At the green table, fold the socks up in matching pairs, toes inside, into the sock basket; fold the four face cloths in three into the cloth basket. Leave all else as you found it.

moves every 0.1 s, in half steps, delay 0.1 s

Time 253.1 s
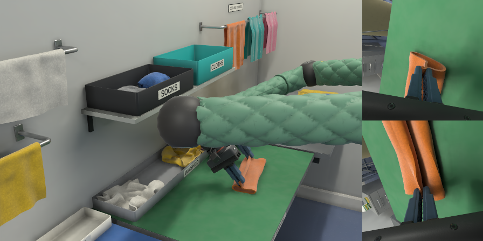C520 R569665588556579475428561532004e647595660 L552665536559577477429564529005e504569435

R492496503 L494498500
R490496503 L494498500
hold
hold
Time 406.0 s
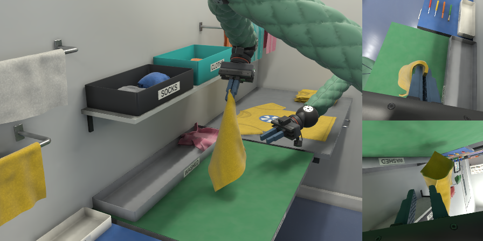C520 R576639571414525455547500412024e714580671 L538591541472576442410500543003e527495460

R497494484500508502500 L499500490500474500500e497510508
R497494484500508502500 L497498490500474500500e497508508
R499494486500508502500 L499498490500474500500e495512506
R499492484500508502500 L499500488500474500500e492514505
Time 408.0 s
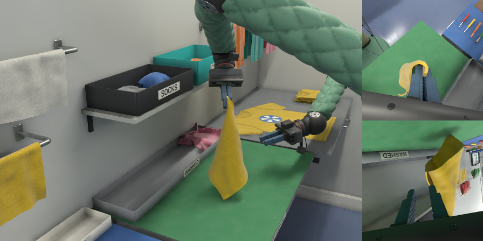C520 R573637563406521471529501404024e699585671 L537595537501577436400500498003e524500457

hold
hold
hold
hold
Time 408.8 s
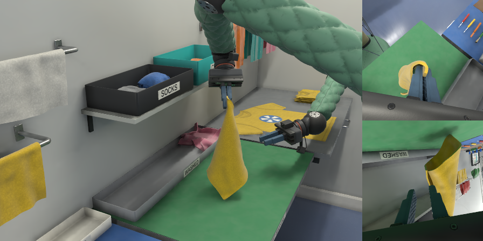C520 R573637563406521471529501404024e698585671 L537595537501577436400500498003e524500457

hold
hold
hold
hold
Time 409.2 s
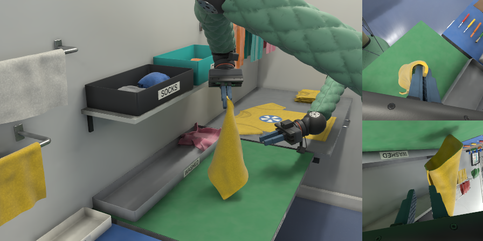C520 R573637563406521471529501404024e698585671 L537595537501577436400500498003e524500457

hold
hold
hold
hold
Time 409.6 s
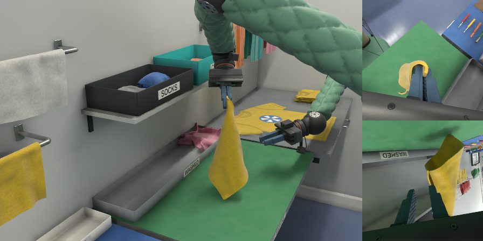C520 R573637563406521471529501404024e698585671 L537595537501577436400500498003e524500457

hold
hold
hold
hold
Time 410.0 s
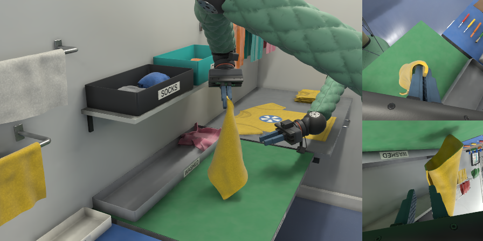C520 R573637563406521471529501404024e698585671 L537595537501577436400500498003e524500457

hold
hold
hold
hold
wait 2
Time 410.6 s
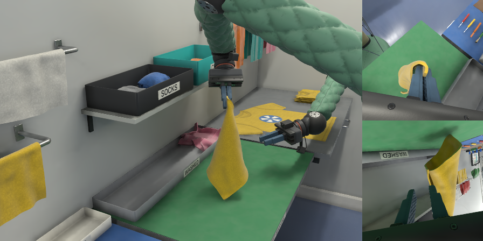C520 R573637563406521471529501404024e698585671 L537595537501577436400500498003e524500457

hold
hold
hold
hold
hold
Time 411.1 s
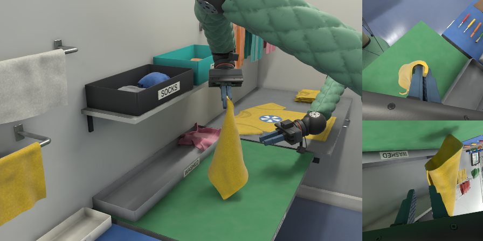C520 R573637563406521471529501404024e698585671 L537595537501577436400500498003e524500457

hold
hold
R483502487502502496500
R466506477501504492500
R455506470503504490500
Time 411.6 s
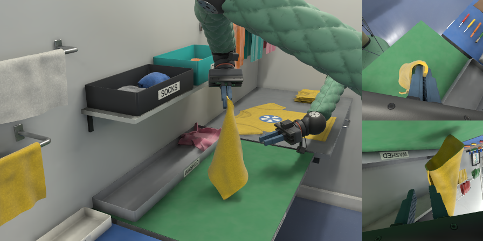C520 R572637562406522472529501404024e696585671 L537595537501577436400499498003e524500457

R458506471503504490500
R458504471503506492500
R460506473503506492500
R462506475503504492500
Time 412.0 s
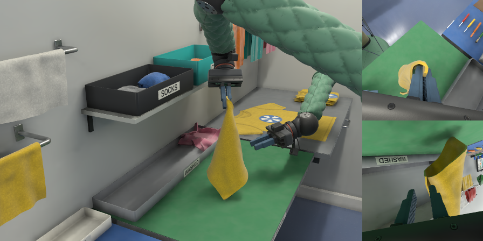C520 R562639557407528476526500403024e678584670 L536596537501577436400500498003e524500457

R462506477501504492500e422480484
R464508479502504494500e425472486
R464508483e433468487
R469508488e449480486
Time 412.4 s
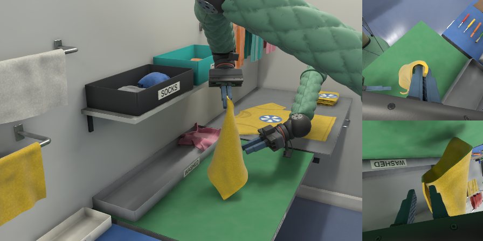C520 R554641552408533479523500403024e662580667 L537595537501577436400500498003e524500457

R471508490e461490489
R473508490e467500489
R473508490e469500490 L502498498
R471508490e467498489
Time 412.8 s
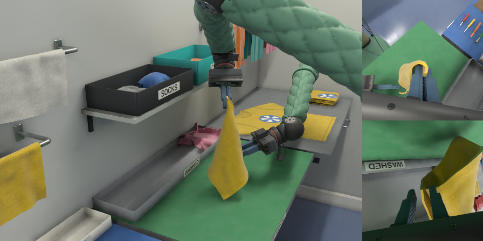C520 R547643551408534479523501403024e653577664 L537595537501577436400500498003e524500457

R473508490e467498487
R483504493
hold
hold
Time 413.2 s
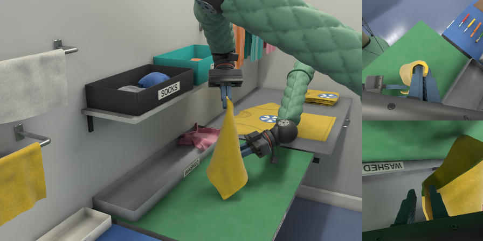C520 R542645549408534479523501403024e647577662 L536596537501577436400500498003e524500457

hold
hold
hold
hold
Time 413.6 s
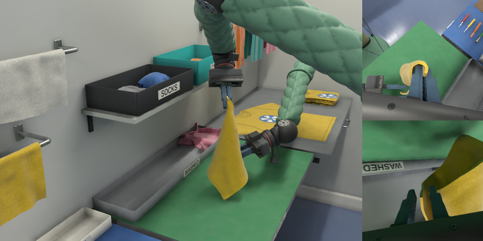C520 R542645549408534479523501403024e647577662 L537596537501577436400499498003e524500457

R500498498
hold
hold
hold
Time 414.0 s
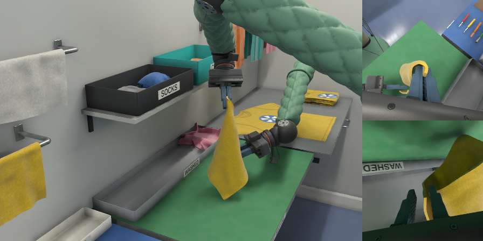C520 R542645549408534479523501403024e647577662 L537596537501577436400500498003e524500457

hold
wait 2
R502498496500500500494
hold
hold
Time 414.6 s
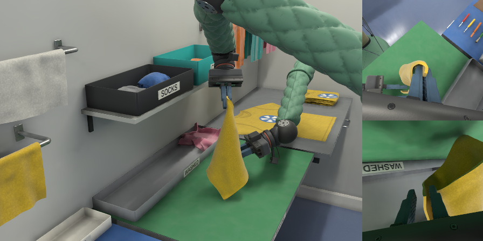C520 R542645549408534479523500403024e647577662 L537596537501577436400500498003e524500457

R500496498
R500496498500500500494
hold
R502498498500500500496
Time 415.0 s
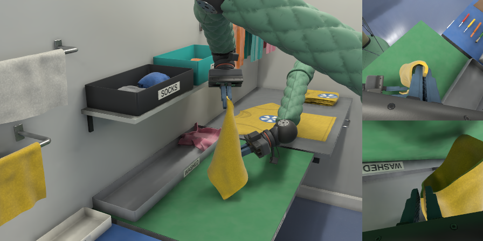C520 R542645549408534479523500403012e647577662 L537596537501577436400500498003e524500457

hold
R502498498500500500497
hold
hold
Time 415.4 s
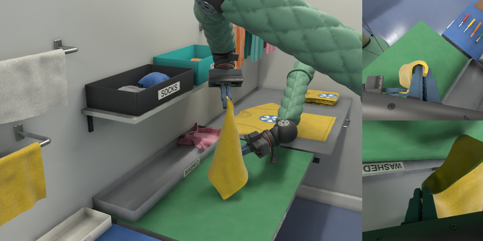C520 R542645549408534479523500403003e647577662 L537596537501577436400500498003e524500457

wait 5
R506490505500486502500 L504498496510506499500
R515484515498474502500 L506500496518512499500e492506477
R520482520496466504500 L508500495524514498500
R522482520496466504500 L510500497524516498500
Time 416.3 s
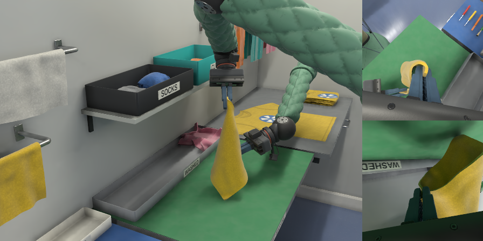C520 R544644552411533468534499406003e653575665 L537596537498582443400500504003e523499454

R520482520496466504500 L506500496524516498500
R520482518496466502500e570510516 L506502496524514498500
R520482520498466502500e565514513 L506502496522514498500
R520480518498468500500e565534509 L508502495520514496500
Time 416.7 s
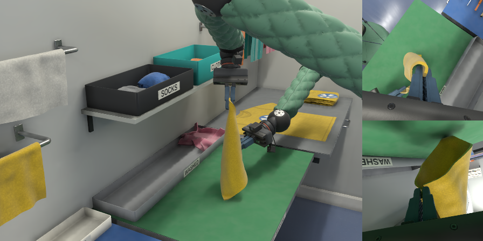C520 R548640556421529447555498417003e669574669 L538597537494591458401500514003e521500444

R519480516498470500500 L508500495520514496500
R520480518498470498500 L510500495518512495500
R520480518498470498500 L508500495518512495500
R520480518498472500500 L508502495518512497500
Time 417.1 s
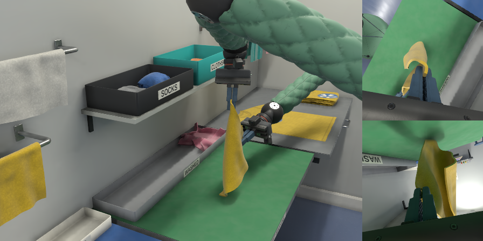C520 R552637561434529430572497431003e683582671 L540597536493595471403500524003e519503436

R521480516498472500500e528550494 L507502493518512497500e492518471
R521478516500472496500e512516499 L509502493518512495500
R521474512505474492500e494486502 L512500495516510495500
R523472512513478489500 L511502493516510495500
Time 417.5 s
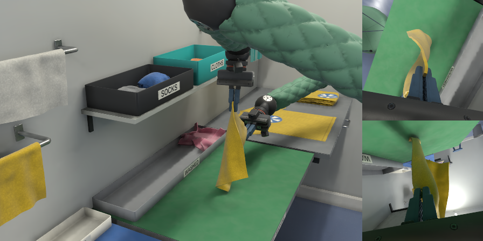C520 R556633565450530419584495446003e691590670 L542598536494599484405500532003e518505428

R525474512517480485500 L514502495514510495500
R525474514519482482500 L513504493514510495500
R525474514521482482500 L514504495514510495500
R525474516521482482500 L512504495514510495500
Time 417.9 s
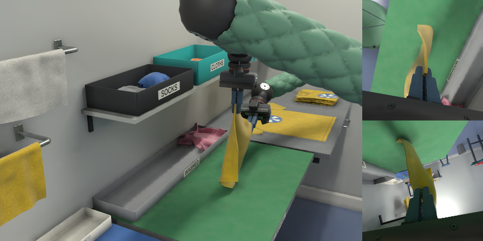C520 R561628568465544417590491457003e690580672 L544599535497600494408500539003e516509421

R525474514521484482500e478454502 L513502493512510495500
R525474512521486484500e476452500 L515502493512508495500
R529470508523492486500 L519504490510506495500
R532470501527498486500 L525504488506506496500
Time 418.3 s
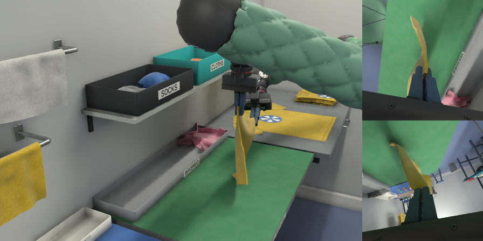C520 R567623572480560422593486465003e688569672 L547601534501600503410499544003e515513415

R536472497527502486500 L527504486504504496500e496510496
R534470497529502488500 L529502486504504496500
R534472497529502488500 L529502484502502496500
R536470497529502488500 L529504484502502496500
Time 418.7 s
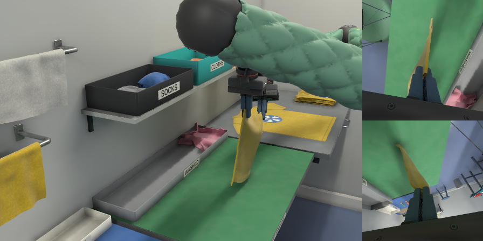C520 R574617572485575436591485461003e689558672 L552602532504600505412501547003e515515412

R536472497527504488500 L529504486502502496500
R538472495527504490500e490454495 L531504485502502496500
R541476489523502490500e485458493 L535506481500502494500
R543482484519500490500e483470493 L538506477498502494500
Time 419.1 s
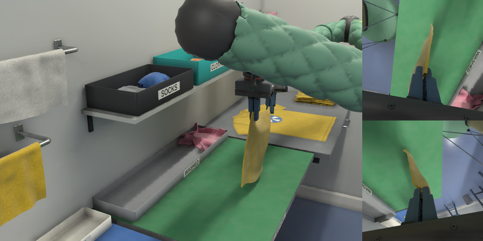C520 R581612572490587452588486455003e688549671 L558603529507600506412503548003e515516411

R545486480517500491500e486474495 L540506477498502494500
R547486480517500493500e488476495 L542508476497500492500
R547486480515500493500e485478493 L542508476497500492500
R548488478515500491500e483476493 L544508474495500492500
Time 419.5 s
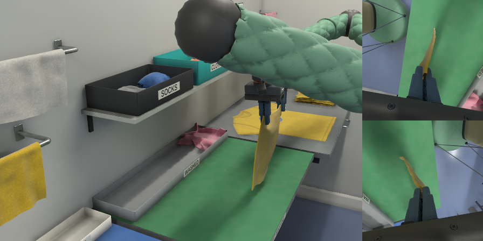C520 R591609568495593464588487454003e688542670 L567605525512599504413508548003e514517410

R546488478515500491500e481474493 L544508474496500494500
R543488480515500493500 L540508477498500494500
R527488486510500495500 L527502484
R511494493
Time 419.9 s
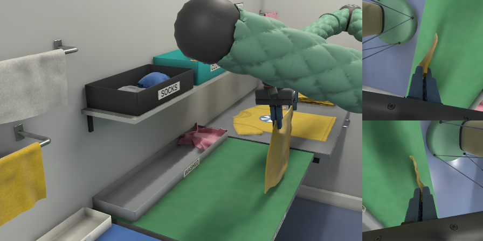C520 R600607565500596474587487452003e686536669 L575607520515599502413513548003e514518410

L502498498498500498500
hold
hold
hold
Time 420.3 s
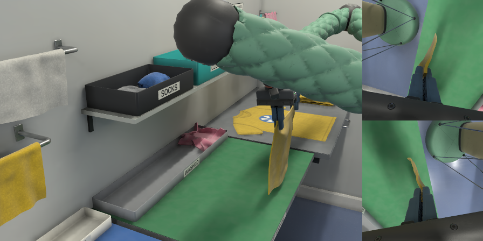C520 R600607565501597474587486452003e686536669 L576607520516599501413514547003e514518411

hold
hold
hold
hold
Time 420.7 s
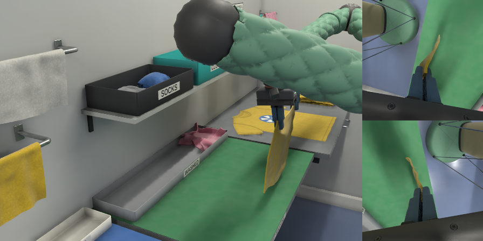C520 R600607564501597474587487452003e686536669 L576607520516599501413514547003e514518411

hold
hold
hold
hold
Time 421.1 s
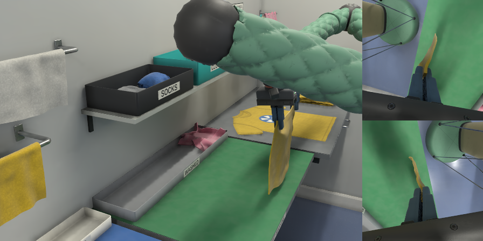C520 R600607564501597474587486452003e686536669 L576607520516599501413514547003e514518411

hold
hold
hold
hold
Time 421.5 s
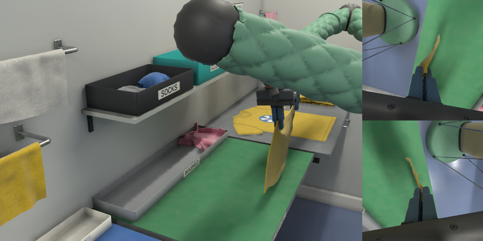C520 R600607564501597474587487452003e686536669 L576607520516599501413514547003e514518411

hold
hold
hold
hold
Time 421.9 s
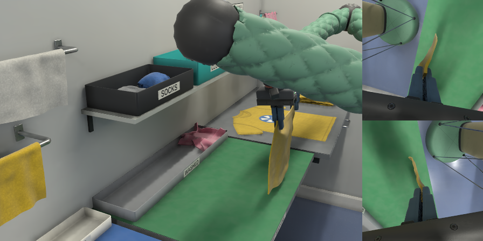C520 R600607564501597474587487452003e686536669 L576607520516599501413514547003e514518411

hold
hold
hold
hold
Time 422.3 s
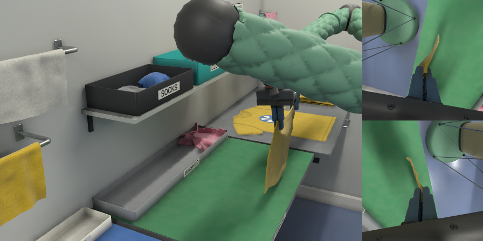C520 R600607564501597474587487452003e686536669 L576607520516599501413514547003e514518411

hold
R500514498502500500500 L500516496e497508508
R500532498 L498532496
R496540500502500498500 L496540498
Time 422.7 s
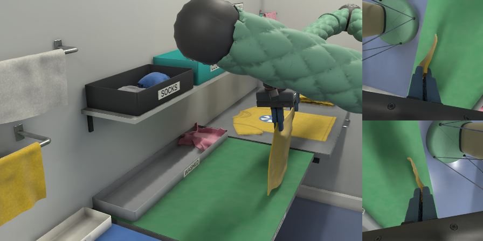C520 R600609564501597475587487452003e685536669 L575610520516599501413514547003e514518411

R492540505502500498500 L492542503
R483540509502500498500e474514500 L483542507
R473542514500500498500e474514500 L473540512500500498500
R465542517 L465540515
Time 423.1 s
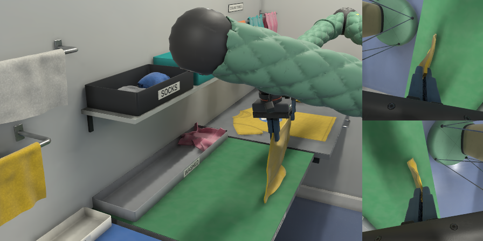C520 R597619566502597475587486452003e681540669 L573619522516599501413514547003e512523414

R463540519500500498500 L463542517498500496500e487534515
R461540519500500496500 L461542519e488532519
R461542519498500496500 L461542519498500498500e488534521
R461542519 L461542519500500498500e487538515
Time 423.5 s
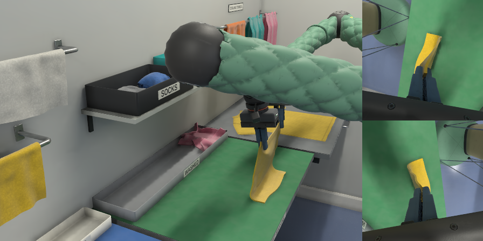C520 R589628571505596474586483453003e676543669 L565628526519598500414517547003e509530416

R461540519500500498500 L461542519500500496500e490538519
R461540519500502496500 L459542519
R461540519 L461540517498500498500
R461542519498500498500 L461540519498500498500
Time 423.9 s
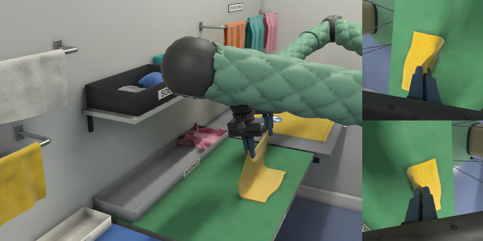C520 R581637575507596473586480452003e670547668 L556637531521598499414519547003e507536419

R461542519498500498500 L461542519498500496500
R461542519498500496500e459522493 L461542519e492536525
R461540519 L461542517500500498500e494532529
R463540519500500498500 L461540517500500498500
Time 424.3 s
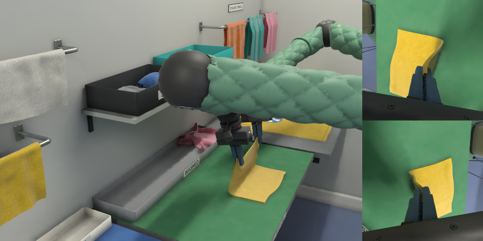C520 R572647580509595471585477453003e664552668 L548647535523597497414522547003e506543423

R465538519500502498500 L465538517498500496500
R465534519500500496500 L467534517498500496500
R467530517498500496500e461520489 L467530517498500496500
R469526515498500496500 L469528515
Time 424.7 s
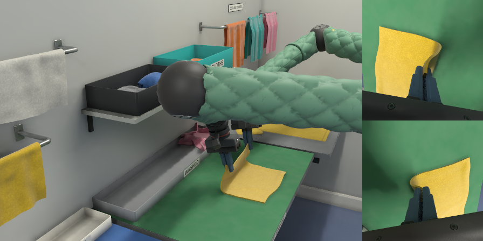C520 R565655584512595470585475453003e658557666 L540655539526596496415525547003e505549428

R471526514498500496500 L469528515498500496500
R473526512500500496500 L471528514498500496500
R471526514500500496500 L471526514498500496500e498526530
R471526514498500496500e463522487 L471526512498500496500
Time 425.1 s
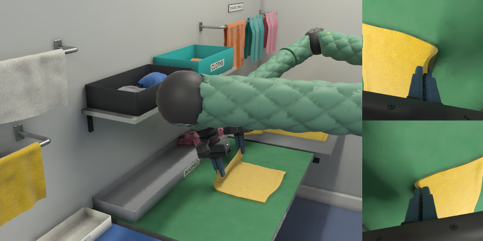C520 R558661588514594469584472454003e652560664 L534661543529596494416528546003e504555432

R473526514498500496500 L473524512
R483512507 L485514507
R496506500 L496506500500500500500
hold
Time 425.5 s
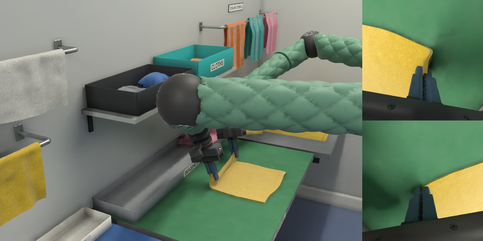C520 R553666590516593468583469454003e647563663 L529666546531595493416530546003e504557436

hold
hold
hold
hold
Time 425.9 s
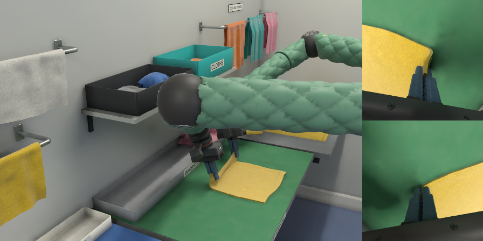C520 R554666590516593468584470454003e647563663 L529666546531595493416530546003e504557436

R502498500
hold
hold
hold
R504484496509500509500 L504486496507500511500
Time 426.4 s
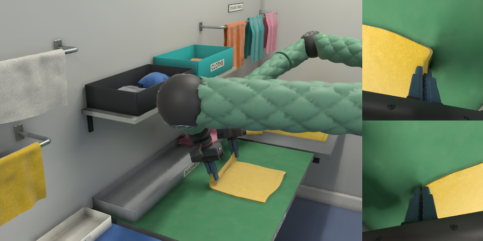C520 R554666591516593468584470454003e647563663 L529666546531595493416530546003e504557436

R509474493518500521500 L507474493512500523500
R515468489520498526500 L515468489514500529500
R521470488520498528500 L521470486517500531500
R525476486518500529500e523474506 L523476486517500531500
